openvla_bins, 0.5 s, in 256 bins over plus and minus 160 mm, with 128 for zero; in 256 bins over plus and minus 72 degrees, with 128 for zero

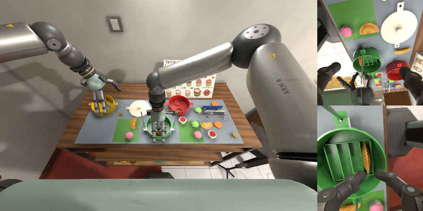R 3 119 626, 4 72 69, -2 69 -72, 13, tips 0 -16 145, 23 102 130, 0 15 147, -23 102 130. L -235 -43 561, 37 60 71, 24 -80 55, 96, tips 0 58 145, 23 -102 129, 0 -56 147, -23 -101 131. Base. Head 0 52. Camera 699, 0 -61 -79

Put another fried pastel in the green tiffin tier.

128 112 109 128 128 128 70 128 118 128 128 129 127 128 138 128 128 129 127 145 128 147 127 125 127 195 128 128 128 128 128 128 128 128 128 128 128 128 128 128 128 128 128
